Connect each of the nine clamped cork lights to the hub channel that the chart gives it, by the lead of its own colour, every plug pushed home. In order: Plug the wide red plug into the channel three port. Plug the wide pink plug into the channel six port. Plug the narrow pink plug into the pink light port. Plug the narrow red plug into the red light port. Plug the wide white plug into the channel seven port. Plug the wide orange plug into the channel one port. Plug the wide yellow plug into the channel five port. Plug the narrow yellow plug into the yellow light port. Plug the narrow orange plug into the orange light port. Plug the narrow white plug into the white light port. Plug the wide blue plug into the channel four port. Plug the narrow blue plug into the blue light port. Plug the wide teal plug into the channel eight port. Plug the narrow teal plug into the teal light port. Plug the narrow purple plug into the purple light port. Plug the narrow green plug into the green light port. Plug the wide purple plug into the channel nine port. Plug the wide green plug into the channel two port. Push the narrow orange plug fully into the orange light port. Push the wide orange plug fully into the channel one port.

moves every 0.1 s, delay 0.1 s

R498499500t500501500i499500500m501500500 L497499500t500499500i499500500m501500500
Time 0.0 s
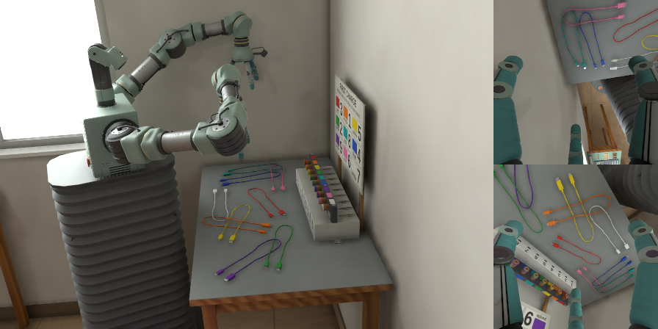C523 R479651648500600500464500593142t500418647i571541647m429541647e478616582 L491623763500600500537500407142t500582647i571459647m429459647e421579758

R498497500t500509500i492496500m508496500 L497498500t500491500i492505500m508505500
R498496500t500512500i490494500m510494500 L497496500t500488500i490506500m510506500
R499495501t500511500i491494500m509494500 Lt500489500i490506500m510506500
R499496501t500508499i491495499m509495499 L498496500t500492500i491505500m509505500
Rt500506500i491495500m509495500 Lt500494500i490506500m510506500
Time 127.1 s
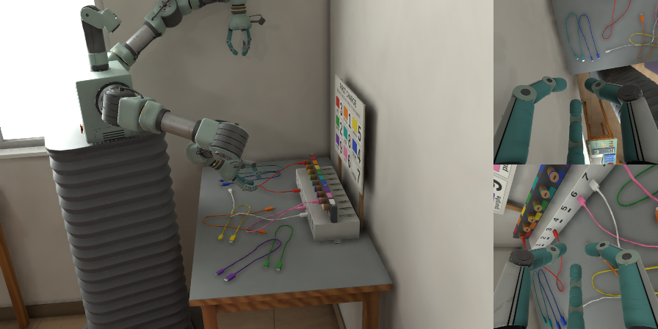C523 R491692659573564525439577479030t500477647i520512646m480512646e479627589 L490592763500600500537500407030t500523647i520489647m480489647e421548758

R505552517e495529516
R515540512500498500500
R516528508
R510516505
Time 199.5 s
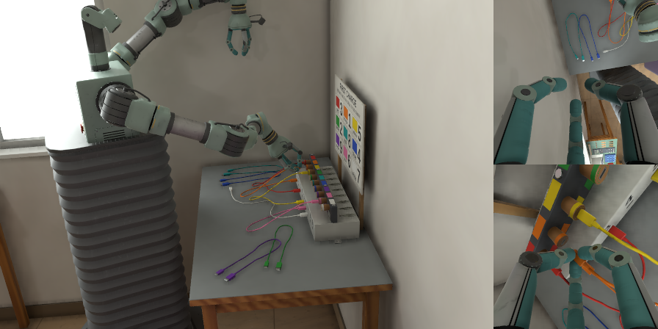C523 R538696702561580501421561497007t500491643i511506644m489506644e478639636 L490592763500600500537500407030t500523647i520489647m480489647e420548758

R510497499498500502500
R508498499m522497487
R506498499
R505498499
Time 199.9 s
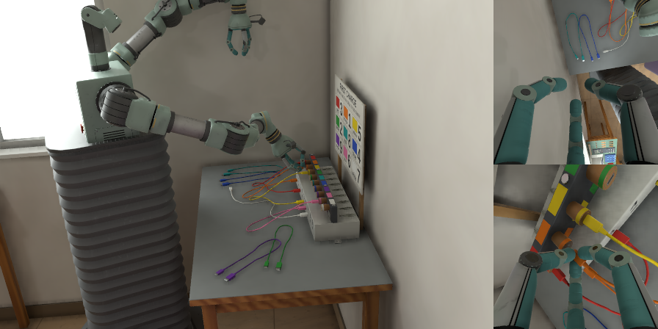C523 R541696702559581500419559496007t500491643i511506644m489506644e478638638 L490592763500600500537500407030t500523647i520489647m480489647e420548758

R504498500
R504498499
R504498499i479497488m521498488
Rm521497488
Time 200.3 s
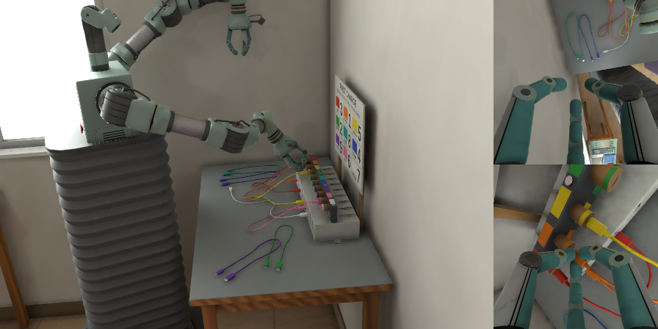C523 R542696702559581500419559496008t500491643i511507644m489507644e478637639 L490592763500600500537500407030t500523647i520489647m480489647e420548758

hold
hold
R502499499501500491500t500502500i473492482m527492482
R502499499501500482500t500504498i470490478m529490478
R502500498501500474500m530489478
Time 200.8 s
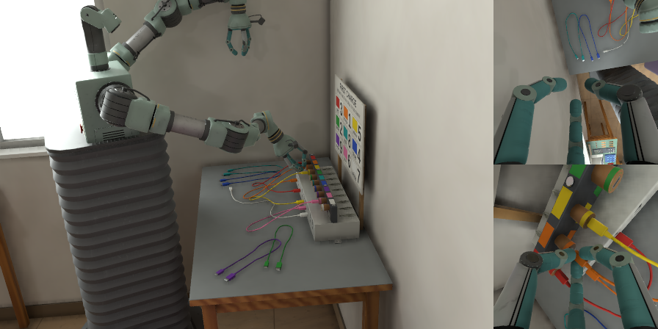C523 R542696702562579500421562496007t500492643i511507644m489508644e478639638 L490592763500600500537500407030t500523647i520489647m480489647e421548758

R502500499502500471500i472492480m528491480
R504499499502500469500i472492481m527492482
R506499499502500470500t500501500i472493481
R505499500501500478500t500509494i477488485m522487485
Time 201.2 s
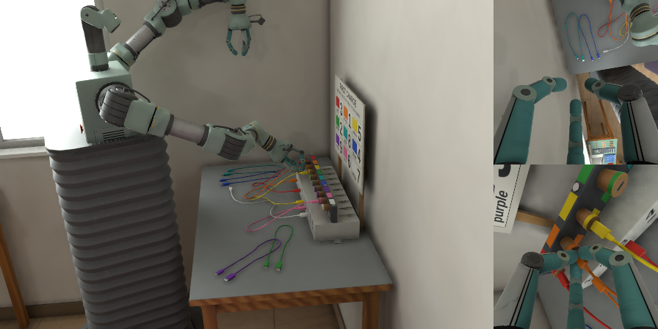C523 R543696702582557501443582496004t500495641i511505643m489506643e475645636 L490592763500600500537500407030t500523647i520489647m480489647e421548758

R506498499
R507497499
R505497499t500508495i476489484m523489485
R502497499
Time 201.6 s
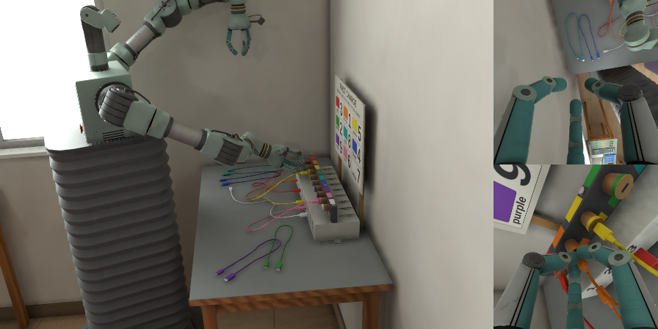C523 R544696702589545501455589497002t500497640i512503643m489504643e473648637 L490592763500600500537500407030t500523647i520489647m480489647e421548758

R497496499
R495496498
R494496498
Ri475490484
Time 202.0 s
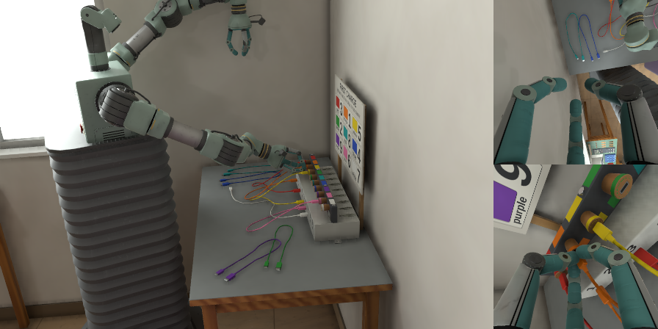C523 R543696702589545501455589497002t500497640i511502643m489503643e473648636 L490592763500600500537500407030t500523647i520489647m480489647e421548758

R496496499i476490484
Rt500502499i483494490m517493490
Rt500490504i497502498m503501498
Rt500481506i508508502m493507502
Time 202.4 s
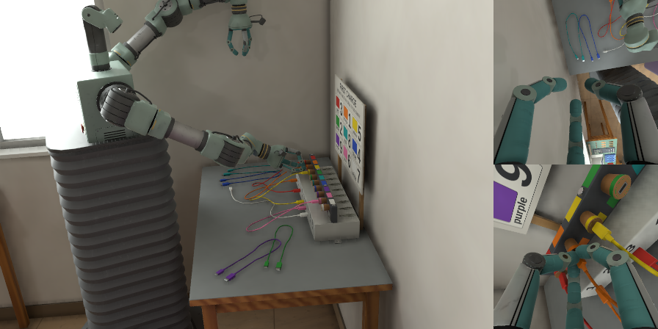C523 R543696702590545501456590497003t500495641i512503644m488503644e473649636 L490592763500600500537500407030t500523647i520489647m480489647e420548758

Rt500480506i509509502m492509502
Rt500488504i509509503m491508503
Rt500496501i505504501m495504501
R499500499i501501501m498501501
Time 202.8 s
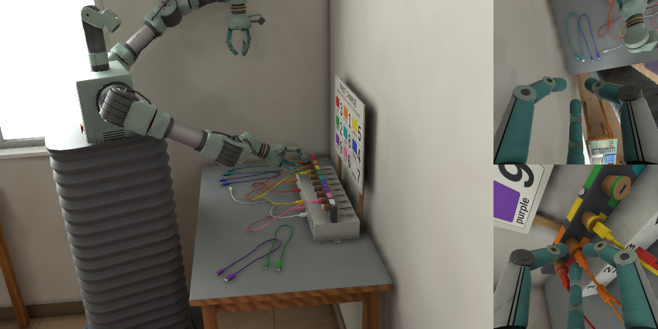C523 R542695702590544501456590497030t500477647i520511646m481511646e473649636 L490592763500600500537500407030t500523647i520489647m480489647e420548758

hold
hold
hold
R492489499t500503500i497498500m503498500
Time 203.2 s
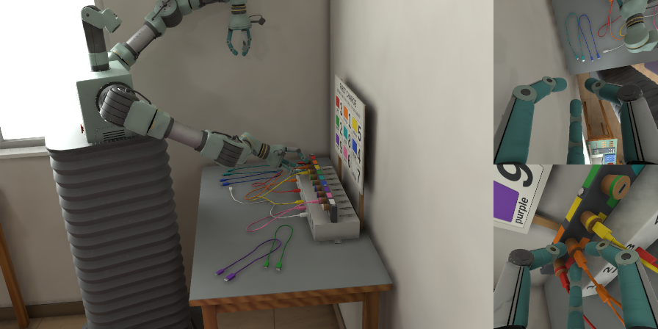C523 R542696702590544501456590497030t500477646i520512647m480512647e473649636 L490592763500600500537500407030t500523647i520489647m480489647e420548758

R483479500500498501500t500504498i494496497m506496497
R467470501500492506500t500502500i498499500m502499500
R454468502499483513500t500504498i494496497m506496497e514485465
R444474503497474519500t500500501i501501501m499501501e518476458
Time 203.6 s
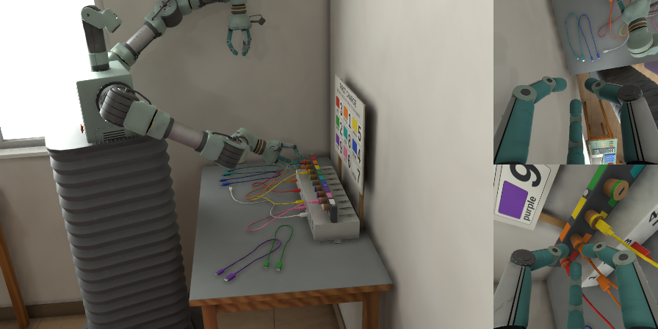C523 R535689703587549507451587494022t500481646i516509646m484509646e475647630 L490592763500600500537500407030t500523647i520489647m480489647e420548758

R439481503494467524500t500503499i496498498m504498498e519469457
R436491504491462526500t500498502i503502502m497502502
R436497506488460526500m498501501
R436503508486459525500t500498501
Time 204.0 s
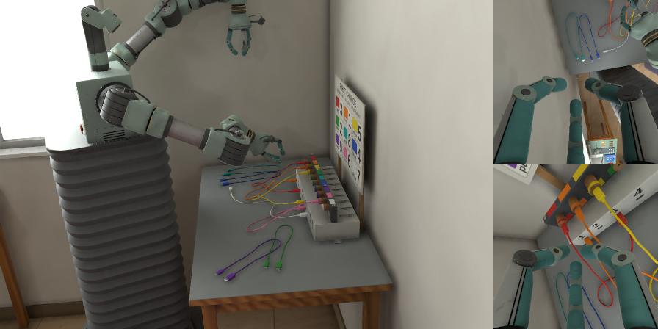C523 R515686705564570531438571467022t500481647i516509646m484509646e480638617 L490592763500600500537500407030t500523647i520489647m480489647e421548758

R437507510483459524500
R438511510481459522500
R440514511478460520500
R441519512476460517500
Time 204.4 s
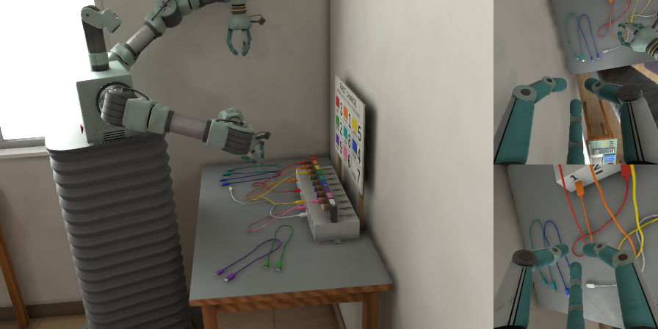C523 R496690708530589535447546429024t500480647i517510647m483510646e483629618 L490592763500600500537500407030t500523647i520489647m480489647e421548758

R442522513475460515500
R444526513474459512500
R446530513474460509500
R453534512476464505500
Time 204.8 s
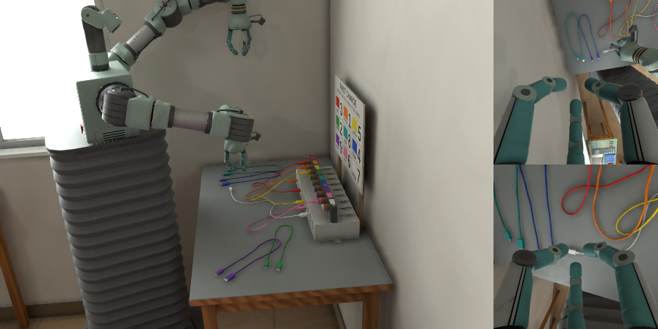C523 R478698712504599516479517404024t500480647i517510647m483510646e483626634 L490592763500600500537500407030t500523647i520489647m480489647e421548758

R462535511480470503500
R474532508486479501500
R484526505491487500500
R492517502
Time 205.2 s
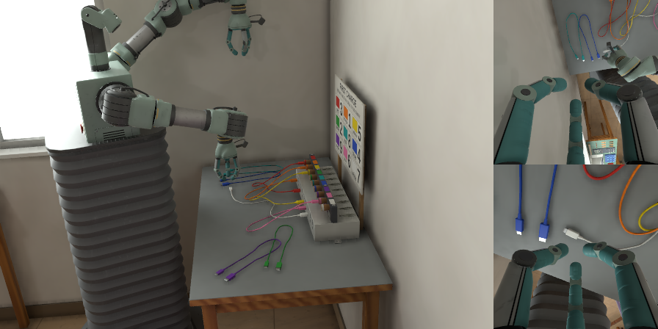C523 R468709715500600498506498400024t500480647i517510647m483510646e478631649 L490592764500600500537500407030t500523647i520489647m480489647e421548758

hold
hold
hold
hold
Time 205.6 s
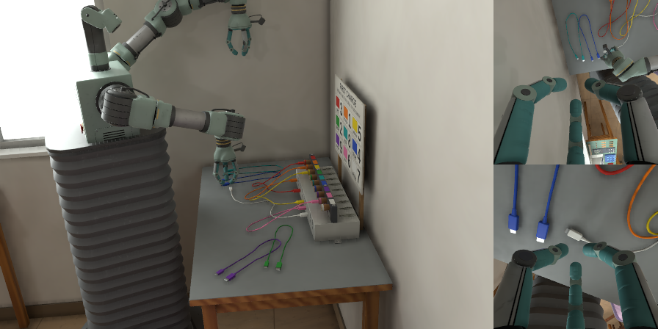C523 R467712715500600496508496400024t500480647i517510647m483510646e477632651 L490592763500600500537500407030t500523647i520489647m480489647e421548758

R504505502
R508512504
R509517505
R507517504
R504515502
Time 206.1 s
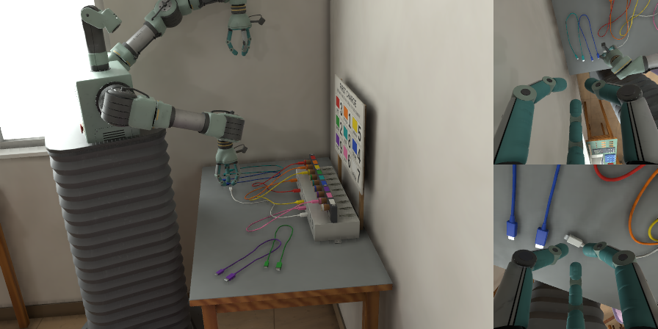C523 R469715717500600496508496400024t500480647i517510647m483510646e475635652 L490592763500600500537500407030t500523647i520489647m480489647e421548758

R502513500
R500512499
R499511499t500503500i497498500m502499500
Rt500504498i494496497m505497498
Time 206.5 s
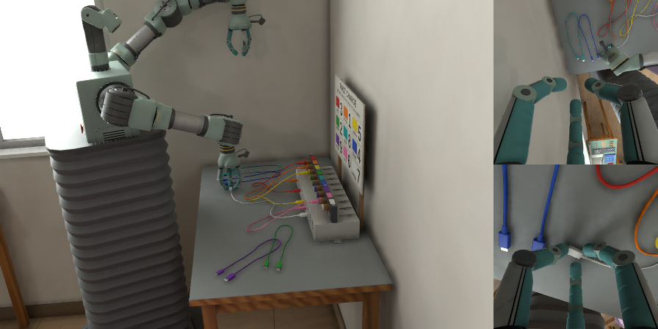C523 R470720717500600497508497400023t500480646i517510647m483510646e474638653 L490592763500600500537500407030t500523647i520489647m480489647e421548758

R499505498t500505498i492495496m507496497
Rt500505498
hold
Rt500504499i495498498m505498498
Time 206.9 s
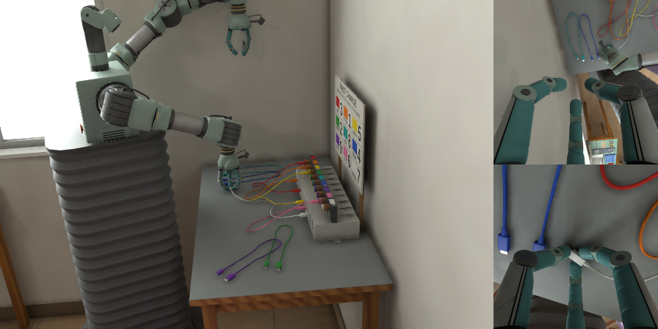C523 R470721718500600497508497400014t500484645i512507645m487507645e473639653 L490592763500600500537500407030t500523647i520489647m480489647e421548758

Rt500504499i494497497m506497497
R499497496t500505499i493497497m507496497
R499492496t500506498i492496496m508496496
R500487497i491496496m509495496
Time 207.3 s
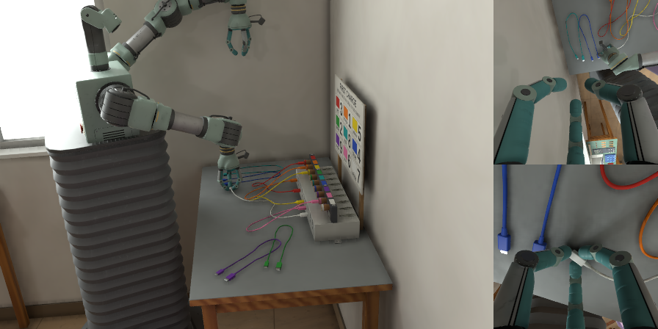C523 R470721717500600497508497400012t500485645i512506644m487507645e473638653 L490592763500600500537500407030t500523647i520489647m480489647e421548758

R500483498t500507497i490495495m510495495
R499482499t500508496i489495494m511494494
R499483499i487496494m513496493
R499488499i486496492m514496492
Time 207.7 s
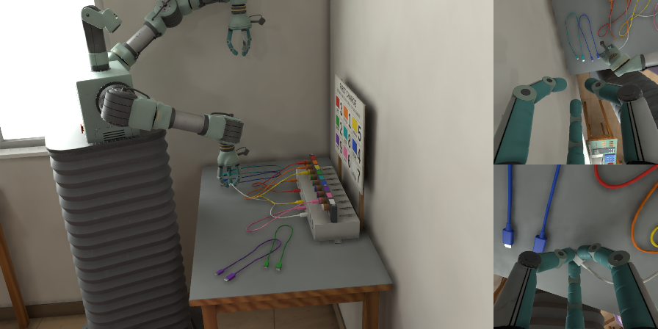C523 R470716717500600497508497400007t500490643i511504644m488505644e475635652 L490592763500600500537500407030t500523647i520489647m480489647e421548758

Ri485496492m516496491
Rt500504498i484496491m517495491
Rt500505497i483495490m517495490
Rt500506497i482495489m519495489
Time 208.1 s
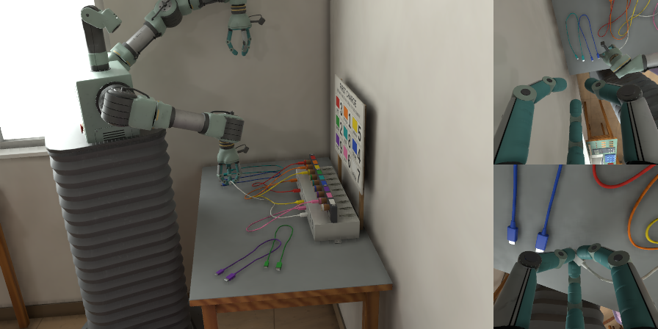C523 R470714717500600497508497400007t500490643i511504644m488505644e476634652 L490592763500600500537500407030t500523647i520489647m480489647e421548758

Ri481495489
R498498497
R493497489i481496489
R487495478m520496489
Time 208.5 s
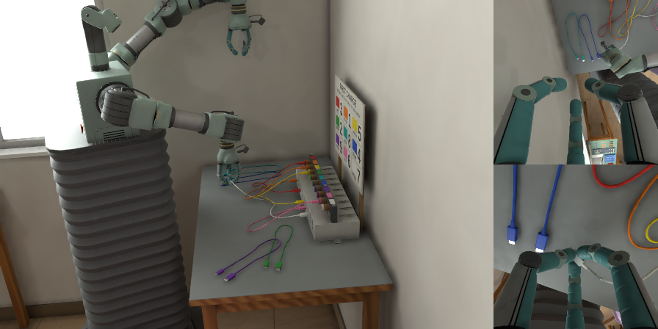C523 R469714717500600497508497400006t500491642i511504644m488505644e476634652 L490592763500600500537500407030t500523647i520489647m480489647e421548758

R479492461
R473490448t500505498i480496489
R470489437
R470489432500501500500t500504498m521496488
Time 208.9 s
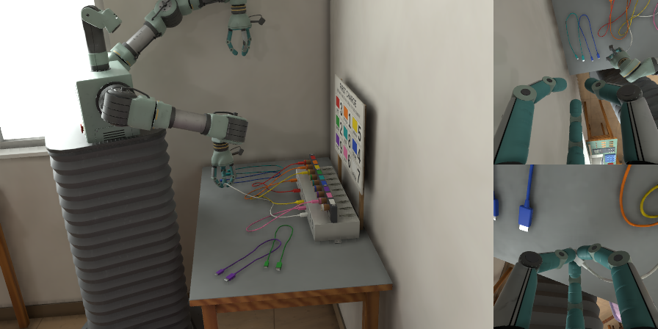C523 R462712703500600497508497400006t500491643i511505644m488505644e480632640 L490592763500600500537500407030t500523647i520489647m480489647e420548758

R473491429500504500500
R477493428499508500500i479496488
R482495427499514501500
R488496426499520501500t500503498e500499431
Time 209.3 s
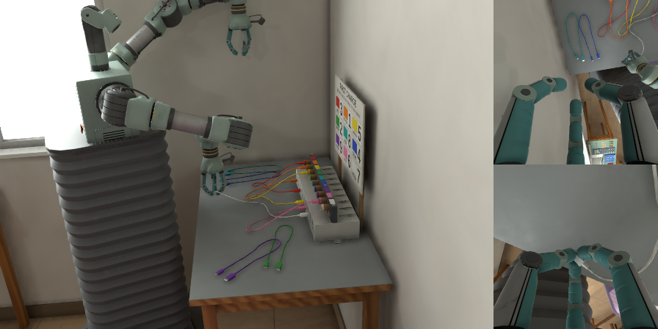C523 R455710681501600497501497400006t500491643i511505644m489505644e483630622 L490592763500600500537500407030t500523647i520489647m480489647e421548758

R494496425500526501500
R498495424500530501500i478497488
R503492425500533500500
R507489426499535500500t500502499
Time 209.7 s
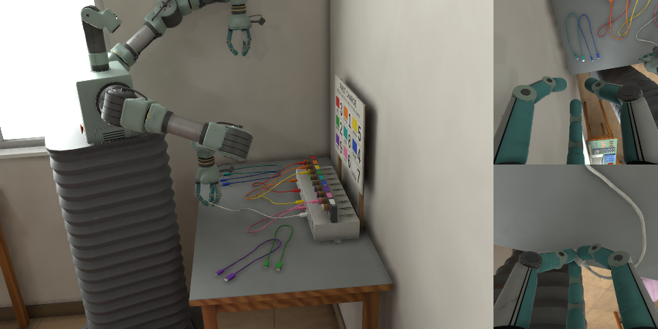C523 R454709657499600498472497404006t500491642i511505644m489505644e481629597 L490592763500600500537500407030t500523647i520489647m480489647e421548758

R512486428499537500500i479497488m521497488
R517483430499537500500
R523479433500538500500
R530476438501538499500t500501499
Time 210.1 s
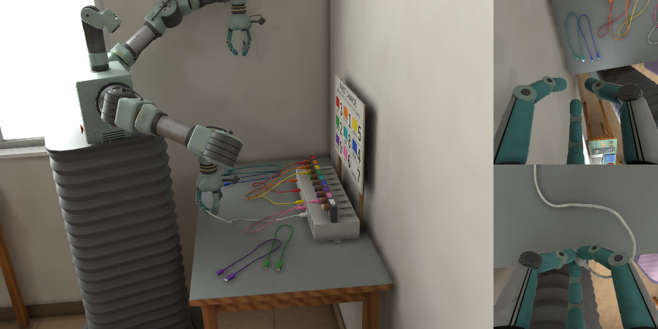C523 R459704635498600498436497423006t500491642i511505644m489506644e471622571 L490592763500600500537500407030t500523647i520489647m480489647e421548758

R540475446504538495500m522497488
R548475455507536490500i478498488
R557475466508532484500t500501500
R562476475508527481500
